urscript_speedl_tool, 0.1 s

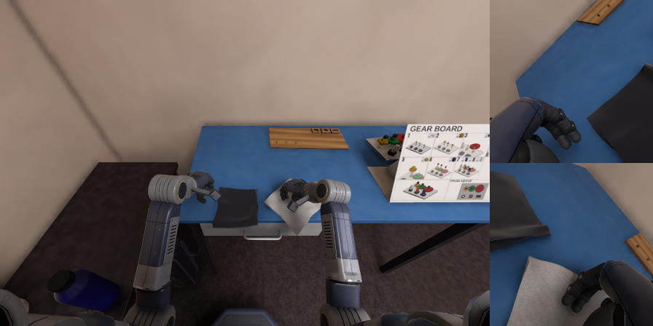R 169 620 394, -1 100 3, -45 -3 89, 31, tips 14 24 124, 23 69 126, 6 70 125, -10 40 66, -21 39 59. L -137 558 384, 1 100 7, -21 7 -97, 30, tips 15 -24 124, 23 -69 125, 6 -70 125, -10 -41 66, -21 -39 59. Base. Head 0 46. Camera 1478, 0 72 70, 100 0 0

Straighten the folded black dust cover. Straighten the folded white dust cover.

speedl(in_tool([0.020, -0.015, -0.004, 0.04, -0.01, -0.11]), a=5) # right
rq_move(162) # right
set_thumb([0.011, -0.005, 0.002]) # right
set_index([0.000, 0.000, 0.000]) # right
set_middle([0.000, 0.000, 0.000]) # right
set_ring([0.000, 0.000, 0.000]) # right
set_little([0.000, 0.000, 0.000]) # right
speedl(in_tool([0.000, 0.000, 0.000, 0.00, 0.00, 0.00]), a=5) # left
rq_move(174) # left
set_thumb([0.000, 0.000, 0.000]) # left
set_index([0.000, 0.000, 0.000]) # left
set_middle([0.000, 0.000, 0.000]) # left
set_ring([0.000, 0.000, 0.000]) # left
set_little([0.000, 0.000, 0.000]) # left
set_base([0.000, 0.000, 0.00])
set_head([0.00, 0.00])
